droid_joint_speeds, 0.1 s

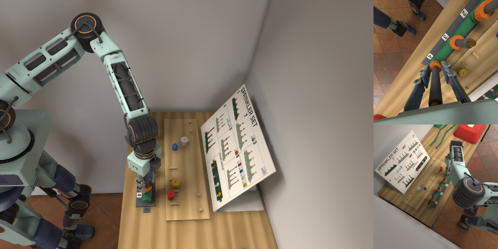R joints -45 68 -75 116 75 68 150, 459 -68 92, -1 1 -100, 58 82 0, 35. Torso joints 412. Base. Camera 507 -563 912, 10 69 -72, 100 -6 8

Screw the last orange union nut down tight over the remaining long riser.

[0.00, 0.00, 0.00, 0.00, 0.00, 0.00, 0.00, 1.00, 0.000, 0.000, 0.000, 0.00]
